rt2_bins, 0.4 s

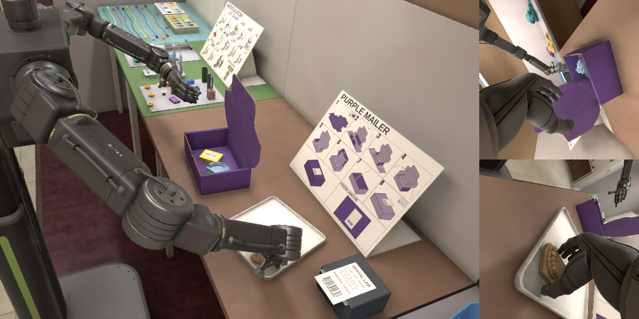R 500 -379 18, 35 8 -93, -21 98 0, 61, tips 13 2 105, 18 76 105, 3 76 106, -11 77 102, -23 78 91. L 497 215 170, 81 -48 -35, 51 86 0, 44, tips 13 -11 105, 18 -67 105, 3 -68 106, -11 -69 102, -23 -69 92. Base. Camera 134 -950 807, 34 73 -59, 92 -38 6

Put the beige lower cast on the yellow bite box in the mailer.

0 128 128 128 128 128 128 93 128 132 128 128 123 128 128 124 128 128 124 128 128 124 129 128 128 128 128 128 128 116 128 128 128 128 128 128 128 128 128 128 128 128 128 128 128 128 128 128
